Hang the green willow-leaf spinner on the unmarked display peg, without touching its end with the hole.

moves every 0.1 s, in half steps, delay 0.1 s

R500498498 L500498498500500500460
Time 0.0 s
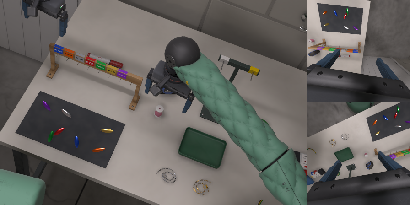C557 R559787430500600500412500547110e633751329 L469781483500600500411500546110e346746464

L503504485500498500460
L505516468500496500460
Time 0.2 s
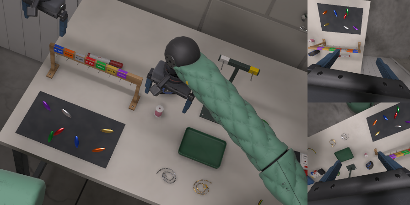C557 R559787430500600500412500547110e633751329 L469781483500600500411500546106e346746464

L509532449500494500460
L514548432500490500460
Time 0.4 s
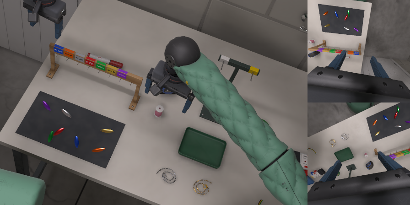C557 R559787430500600500412500547110e633751329 L469784479500600500410500544068e346747464

L516556423500488500467e514500507
L516560421500488500500e516498507
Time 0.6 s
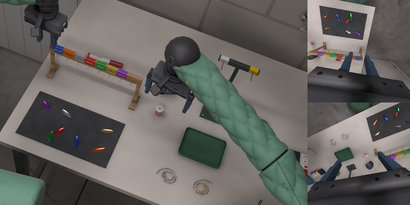C557 R559787430500600500412500547110e633751329 L472792469500600500408500540024e346747464

L514564423500488500500e519502512
L513568428500488500500e524506515
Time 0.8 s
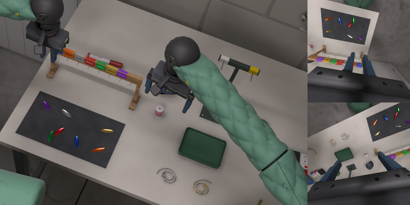C557 R559787430500600500411500547110e633751329 L473797462500600501407499536024e347746464

L512572432500488498500e524506515
L512574434498488498500e530508518
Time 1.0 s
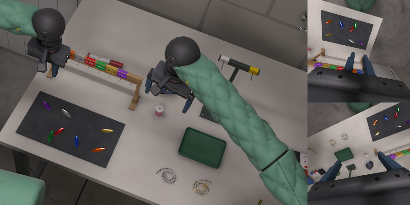C557 R559787430500600500411500547110e633751329 L475807453500600501405500531024e350747466

L511578438498488500500e536510523
L511582445500490500500e540514524
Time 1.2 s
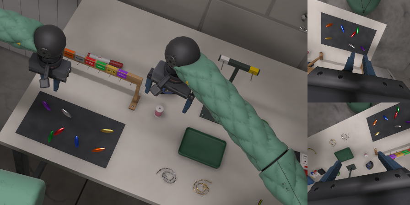C557 R559787430500600500411500547110e633751329 L476816446500600500404500526024e353747468

L509578455500490500500e536516525
L505568466500490500500e532518524
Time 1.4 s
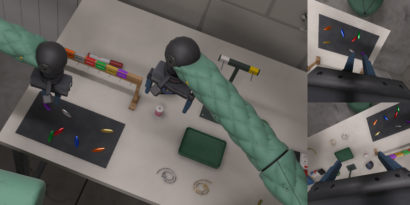C557 R560787430500600500411500547110e633751329 L477825441500600500403499523024e357748470

L503558477500492498500e525520521
L501544487500496498500e518520517
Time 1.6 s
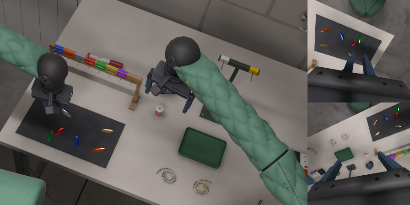C557 R560787430500600500411500547110e633751329 L478831439500600500402500520024e359749471

L498532492500498500500e515518513
L499520496500498500500e510514510
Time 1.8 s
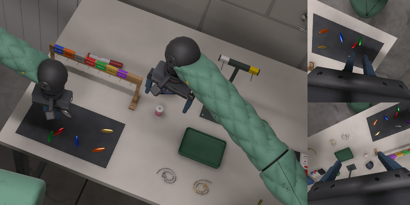C557 R559787430500600500411500547110e633751329 L478836438500600500402500519024e361751473

L500508498e506510507
Le505506505
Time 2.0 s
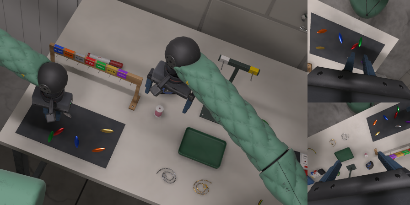C557 R560787430500600500412500547110e633751329 L478838438500600500402500518024e362752474

hold
hold
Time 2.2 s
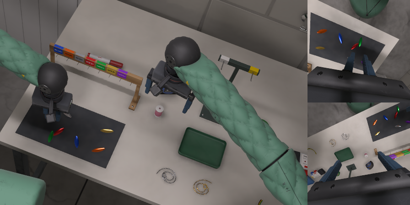C557 R559787429500600500412500547110e633751329 L478838438500600500402500518024e362752474

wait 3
L498496498
hold
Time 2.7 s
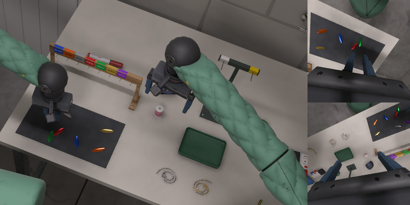C557 R560787430500600500412500547110e633751329 L478838438500600500402500518024e361752474

hold
L499498496500496500500
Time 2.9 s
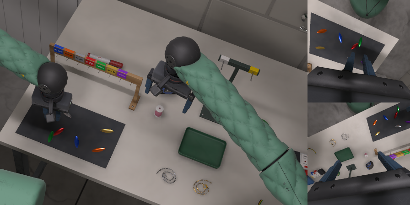C557 R559787430500600500411500547110e633751329 L478838438500600500402500518024e361752473

L499502494500476500500
L498508492500450500500e510494500
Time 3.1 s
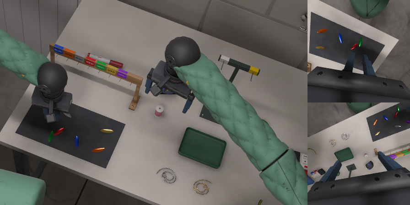C557 R559787430500600500411500547110e633751329 L478838438500600500401500510024e362752474

L496512489500426500500e512488497
L495516485500410500500e514486499
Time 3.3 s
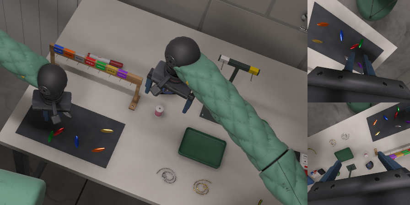C557 R559787430500600500411500547110e633751329 L478840437500600500401500483024e362750473

L495518485500404500500e516484499
L497518486500402500500e518486498
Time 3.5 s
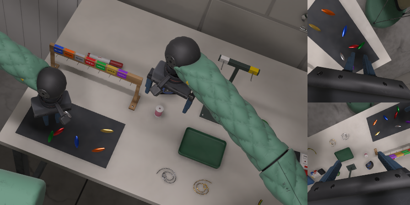C557 R559787430500600500411500547110e633751329 L477841435500600500410500457024e363749473

L497518488500404500500e518488500
L496518489500402500500e520486498
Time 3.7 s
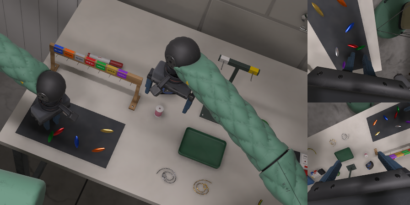C557 R560787430500600500411500547110e633751329 L477844434500600500438500422024e365745472

L496518489500400500500e520484498
L497520488500402500500e522488499
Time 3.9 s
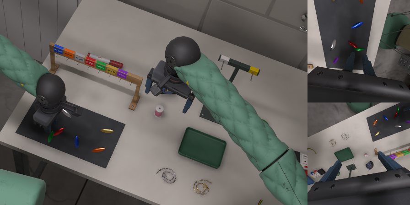C557 R560787430500600500411500547110e633751329 L477846433500600500463500407024e366744471

L498520490500404500500e523488501
L496520491500404500500e522486499
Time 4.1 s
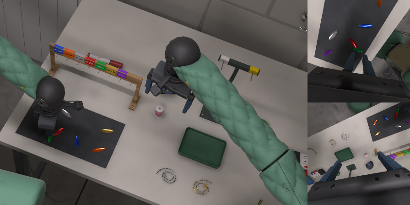C557 R560787429500600500412500547110e633751329 L477849432500600499508499400024e369741471

L496520493502404500500
L497522495502404500500
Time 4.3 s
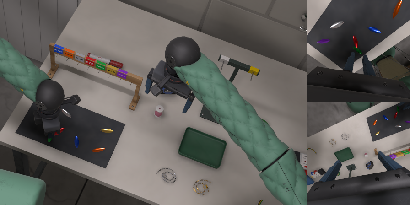C557 R560787429500600500411500547110e633751329 L476852431500600500544500410024e371739470

L499520494500402500500e527490502
L497520495500404500500e527496502
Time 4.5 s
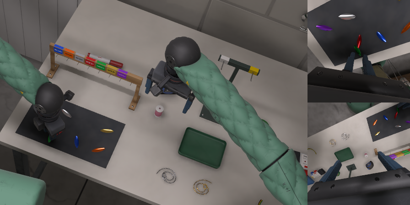C557 R560787430500600500412500547110e633751329 L476854431500600500573500432024e374738470

L499518496500418500500e507536521
L498514498500436500500e487574535
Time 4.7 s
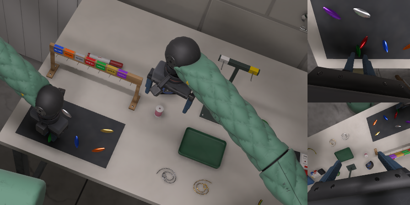C557 R560787429500600500411500547110e633751329 L476857430500600500591500459024e374740472

L498508500500456500500e490560529
L498504498500474500500
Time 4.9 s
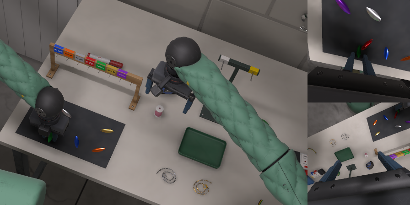C557 R560787430500600500412500547110e633751329 L476858431500600500597500476024e373747475

L498500498500488500500
L499498496
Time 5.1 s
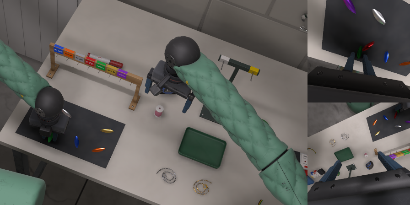C557 R559787430500600500411500547110e633751329 L476858431500600500598500480024e373747475

hold
hold
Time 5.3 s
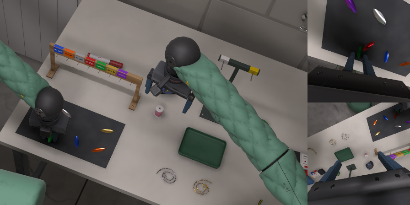C557 R560787429500600500412500547110e633751329 L476858430500600500598500481024e373747475

L500504500
L500508498
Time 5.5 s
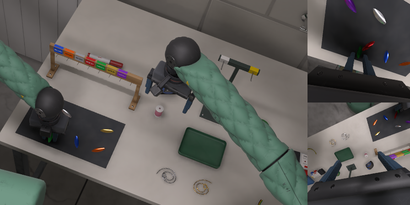C557 R560787429500600500412500547110e633751329 L476858430500600500598500481024e373747475

L498508498
L498508498
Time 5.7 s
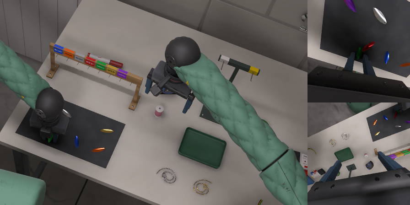C557 R560787430500600500411500547110e633751329 L476860430500600500598500481024e373748475

hold
L500502498
